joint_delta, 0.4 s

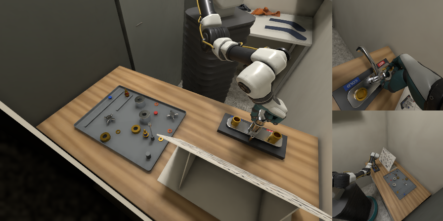R joints 46 7 61 39 -91 -61, 609 -198 119, 0 1 -100, 45 89 1, 22, tips 16 22 124, 15 72 125, 6 45 69, -10 42 62, -22 41 56. Torso joints 448. Base. Camera 808 -639 589, -61 20 -76, 36 93 -4

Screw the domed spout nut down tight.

R500500500500500500485t482512500i518489499m500500499r500500500l501500499 B500500500
